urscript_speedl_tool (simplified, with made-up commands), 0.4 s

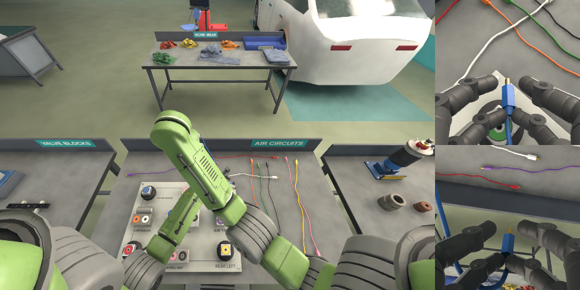R -106 471 381, -1 84 54, -98 9 -16, 19, tips 18 -18 147, 18 18 147, -18 5 143, -18 -11 147. L 59 758 356, 48 79 38, 65 -3 -76, 19, tips 18 18 146, 18 -17 147, -18 -7 146, -18 11 146. Base. Camera 894, 0 78 63, 100 0 0

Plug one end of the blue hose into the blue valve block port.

right: speedl(in_tool([0.000, 0.003, 0.000, 0.00, 0.00, 0.00]), a=5)
right: rq_move(215)
right: set_thumb([0.000, 0.000, 0.000])
right: set_index([0.000, 0.000, 0.000])
right: set_middle([0.000, 0.000, 0.000])
right: set_ring([0.000, 0.000, 0.000])
left: speedl(in_tool([-0.001, -0.001, -0.001, 0.00, 0.00, 0.00]), a=5)
left: rq_move(216)
left: set_thumb([0.000, 0.000, 0.000])
left: set_index([0.000, 0.000, 0.000])
left: set_middle([0.000, 0.000, 0.000])
left: set_ring([0.000, 0.000, 0.000])
set_base([-0.070, 0.239, 0.152])
